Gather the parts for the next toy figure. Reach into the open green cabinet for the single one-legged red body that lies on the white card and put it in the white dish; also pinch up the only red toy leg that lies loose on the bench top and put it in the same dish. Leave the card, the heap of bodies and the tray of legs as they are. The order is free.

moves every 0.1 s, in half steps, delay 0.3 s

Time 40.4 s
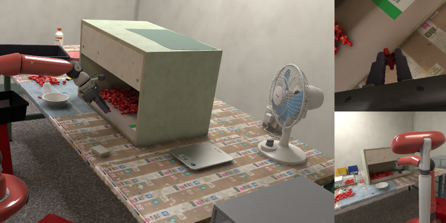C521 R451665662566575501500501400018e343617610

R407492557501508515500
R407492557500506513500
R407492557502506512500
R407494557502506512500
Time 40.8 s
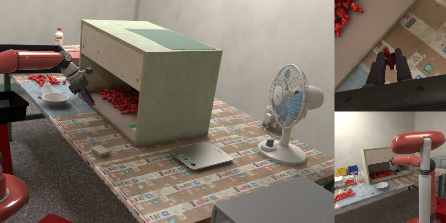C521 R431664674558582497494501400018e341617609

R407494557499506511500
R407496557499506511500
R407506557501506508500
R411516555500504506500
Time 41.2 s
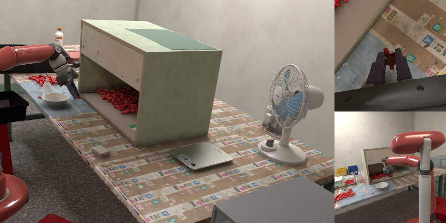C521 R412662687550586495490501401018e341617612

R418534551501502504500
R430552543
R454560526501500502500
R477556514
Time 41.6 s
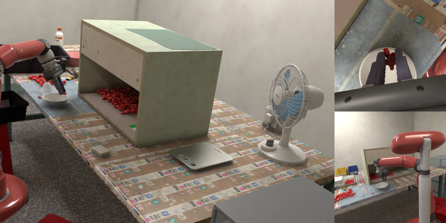C521 R393665699546589493486500401018e342618618

R491544503
R496532499500500500510
R499516498500500500509
hold
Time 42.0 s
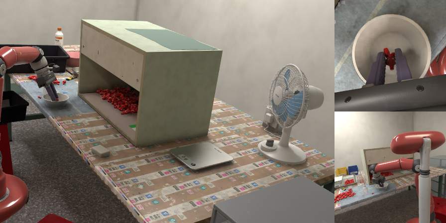C521 R384675704545589493486500401018e343618622

hold
hold
hold
hold
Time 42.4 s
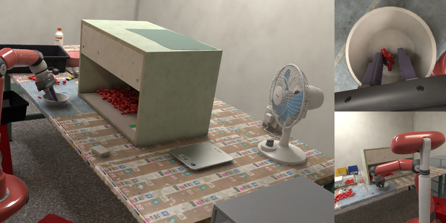C521 R384680705545589493486500401027e343618623

R499478498
R499460498503502501500
R496446499504512507500
R490444501506522513500
R484450508510528516500
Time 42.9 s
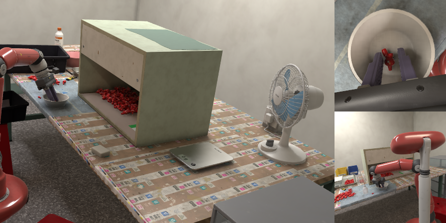C521 R384677705545589493485500401027e343618623

R480458509510530518500
R473468513510530518500
R468478517510530518500
R463490521510532518500
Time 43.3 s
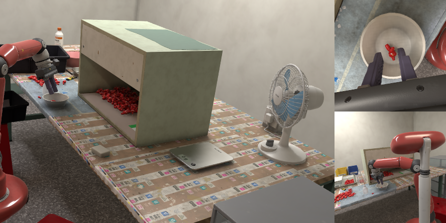C521 R381667706535593492470503405027e344618624

R463498523510532518500
R464506525510530518500
R462512524510530518500
R460518524510530518500
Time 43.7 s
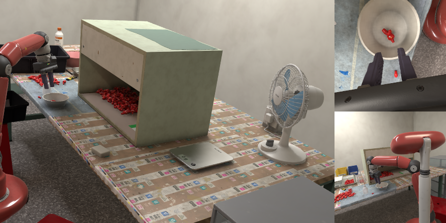C521 R376663709523597492451504413027e346619629

R460522526510530518500
R462530525509526514500
R465534522506518511500
R475532515504510507500
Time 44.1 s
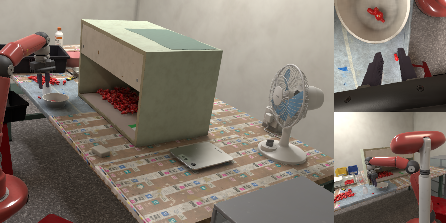C521 R366666716507600496430502428027e347620633

R489526506
R497512499
R499502498
hold
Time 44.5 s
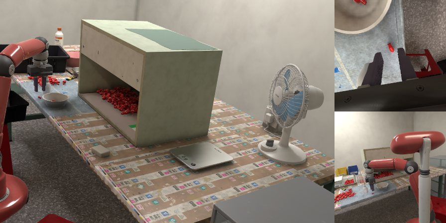C521 R361673720500600500422500437027e347621634

hold
R499518498
R497534499
R497538499
R499530498
R499516496
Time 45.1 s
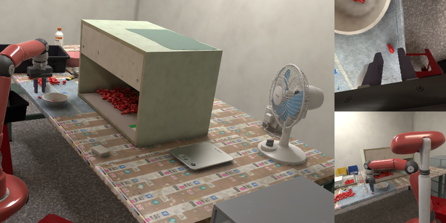C521 R360676720500600500422500437027e347621634

hold
hold
R499500498500500500480
hold
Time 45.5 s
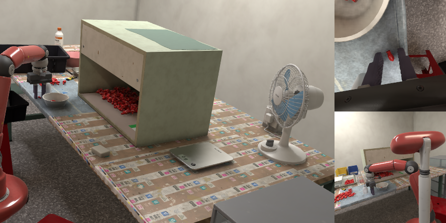C521 R360682721500600500422500437027e347621634

hold
hold
R499496498
R499482498
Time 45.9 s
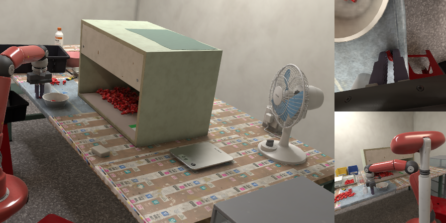C521 R360682720500600500422500437008e347621634

R499466496500500500497
R499464496
R499470496
R499482498
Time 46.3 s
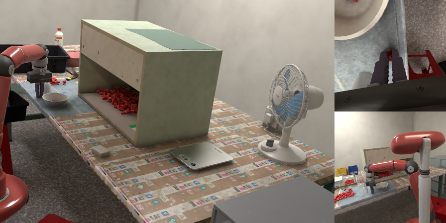C521 R360680721500600500422500437008e347621634

hold
hold
hold
hold
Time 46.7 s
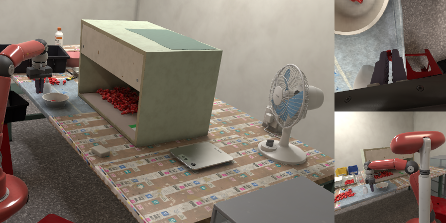C521 R360675720500600500422500437008e346621634

hold
R503478495
R511456488
R535448471
R561456454
R579474440
R585496433
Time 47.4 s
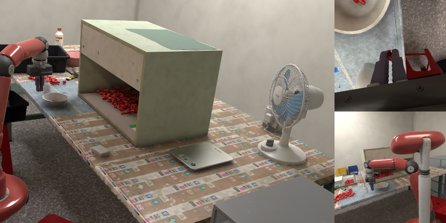C521 R360672720500600500422500437008e347621634

R584522436
R574542445
R550554462
R528556478
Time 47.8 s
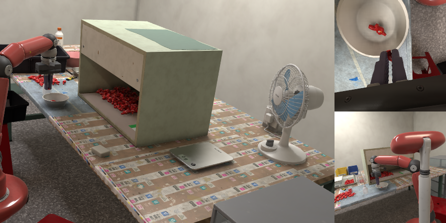C521 R376666708500600500422500437008e347619627

R509548489
R503532495500500500509
R501516497
hold
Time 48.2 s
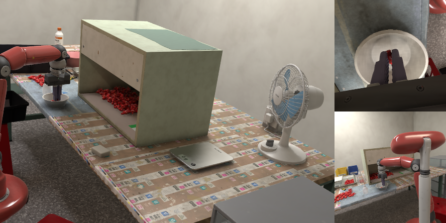C521 R387675700500600500422500437008e347618623

R499498498
hold
hold
hold
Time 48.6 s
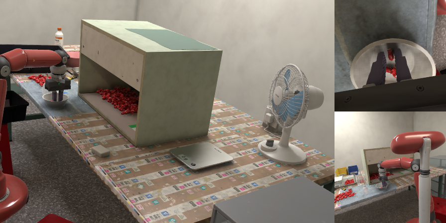C521 R388681700500600500422499437017e347618623

R499478498
R499454498502500499540
R499428498502500499540
R499410498500500500540
R499404498500500500540
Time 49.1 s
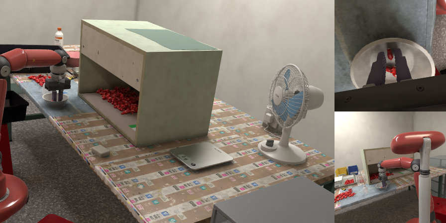C521 R388679700500600500422500437017e347618623

R499410498500500500540
R499430496500500500540
R501452497498500501529
R499476498
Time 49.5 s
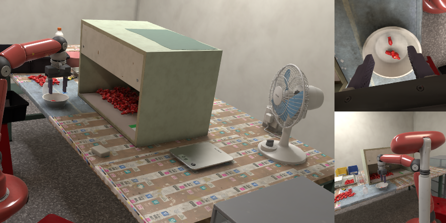C521 R388662700500600500422500437067e348619623

R499492498
hold
hold
hold
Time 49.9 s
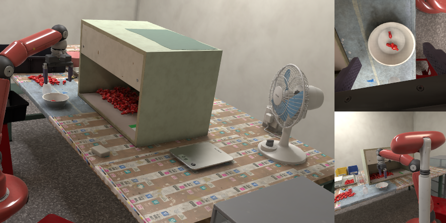C521 R388651700500600500422500437110e349619626

hold
hold
hold
hold
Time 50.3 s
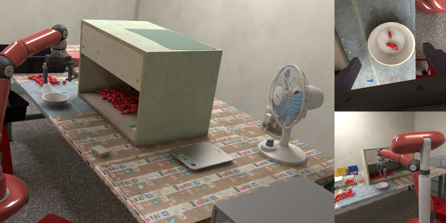C521 R388651700500600500422500437110e349619626

hold
hold
hold
hold
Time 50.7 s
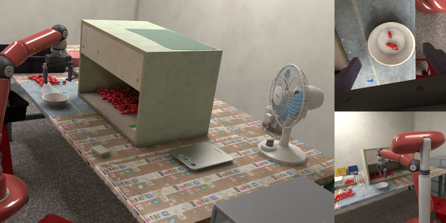C521 R388651700500600500422500437110e349619626

done
